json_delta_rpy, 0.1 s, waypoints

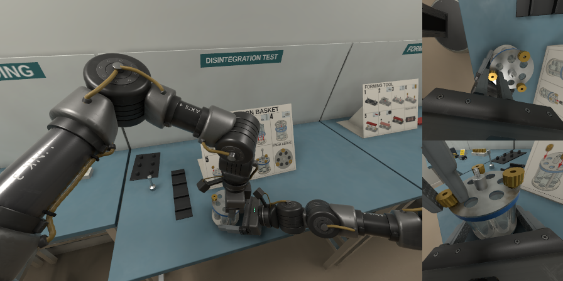R 478 -16 16, 21 90 -39, 97 -22 0, 95. L 441 -28 99, 0 0 -100, 100 5 0, 18. Base. Camera 137 7 585, 80 7 -59, 9 -100 0

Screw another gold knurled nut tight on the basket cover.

{"right": {"position": {"x": -0.3, "y": 0.1, "z": -0.5}, "rotation": {"roll": -0.1, "pitch": 0.0, "yaw": -0.1}, "grip": 0.78}, "left": {"position": {"x": -0.5, "y": -0.2, "z": 0.7}, "rotation": {"roll": -0.1, "pitch": 0.0, "yaw": -58.5}, "grip": 0.00}}
